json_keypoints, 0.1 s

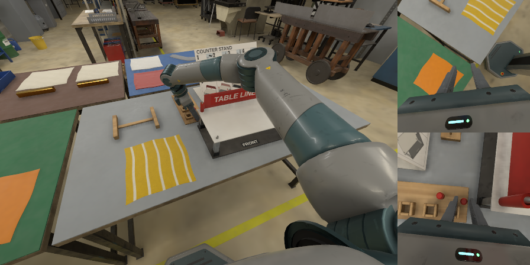R 735 -211 33, -1 -41 -91, -100 0 1, 36. L 407 435 256, 24 -24 -94, -71 -70 0, 45. Base. Camera 132 -24 554, 66 -22 -72, -31 -95 0
{"right": {"points": [735.3, -161.8, 142.8, 762.4, -211.1, 33.2, 706.6, -210.9, 33.5]}, "left": {"points": [378.4, 464.6, 369.0, 384.3, 412.7, 256.2, 430.3, 458.2, 256.3]}, "base": [0.0, 0.0, 0.000]}

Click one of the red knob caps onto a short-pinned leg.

{"right": {"points": [734.4, -161.9, 134.3, 761.9, -211.2, 24.8, 706.1, -211.0, 24.9]}, "left": {"points": [377.8, 465.0, 369.0, 383.8, 413.0, 256.2, 429.8, 458.5, 256.3]}}
